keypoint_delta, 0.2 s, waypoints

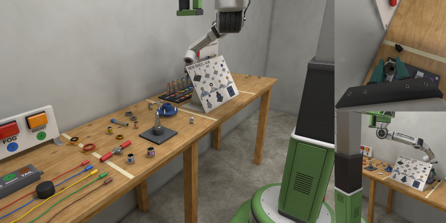R 174 486 1812, 12 79 60, 98 0 -20, 31. Base. Camera 567, -2 40 92, 100 5 0

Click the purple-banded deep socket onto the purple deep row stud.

R500503500489501501509502497 B500500500
